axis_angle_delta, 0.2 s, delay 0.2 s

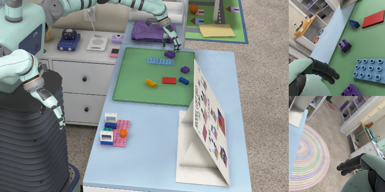R 413 -389 272, 0 0 -100, 93 -38 0, 81, tips 13 -10 103, 18 89 104, 3 90 105. L 562 557 56, 0 -1 -100, -92 38 0, 62, tips 13 -2 105, 17 -76 106, 4 -77 105. Base. Camera 1026 -1397 1204, -23 77 -59, 95 31 3

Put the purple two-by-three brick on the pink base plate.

right position: 0.0 0.0 0.0; thumb: 0.0 0.0 0.0
left position: 0.1 0.5 -1.1; rotation: 0.94 -0.09 -0.34 0.5; gripper: 6.2; thumb: 0.0 0.0 0.0; index: 0.0 -0.1 0.0; middle: 0.0 -0.1 0.0
base: 0.0 0.0 0.0
